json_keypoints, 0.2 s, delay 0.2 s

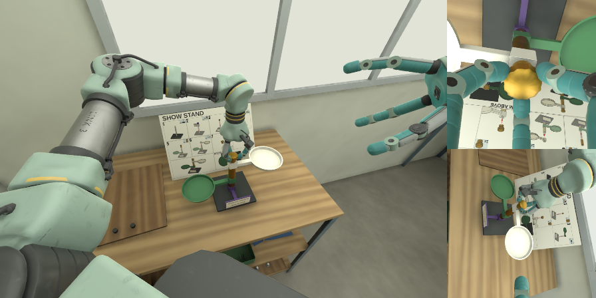R 464 -74 1353, -9 84 -54, 95 23 20, 142, tips 0 -82 147, 71 41 147, -71 41 147. L 537 201 1070, -3 0 -100, -99 17 3, 30, tips 0 24 146, 20 -10 146, -19 -11 146. Base. Head 25 42. Camera 102 35 1519, 67 32 -67, 42 -91 0
{"right": {"points": [475.7, -174.5, 1417.3, 387.3, -93.2, 1336.4, 541.6, -55.1, 1368.7], "thumb": [0.0, -81.8, 146.7], "index": [70.7, 40.8, 146.7], "middle": [-70.7, 40.8, 146.7]}, "left": {"points": [540.5, 201.6, 1189.5, 512.5, 205.2, 1070.3, 561.5, 197.0, 1068.9], "thumb": [0.0, 24.1, 146.2], "index": [19.8, -9.7, 146.1], "middle": [-19.5, -11.1, 145.7]}, "base": [0.0, 0.0, 0.000], "head": [0.437, 0.732]}

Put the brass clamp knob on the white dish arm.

{"right": {"points": [476.2, -174.2, 1417.3, 387.9, -93.0, 1336.2, 542.1, -54.8, 1368.4]}, "left": {"points": [541.0, 202.4, 1187.0, 515.8, 183.1, 1067.8, 558.9, 220.0, 1066.3], "thumb": [0.0, 27.1, 145.7], "index": [22.3, -11.8, 145.3], "middle": [-22.1, -12.1, 145.1]}, "base": [0.0, -0.2, 0.000], "head": [0.440, 0.731]}
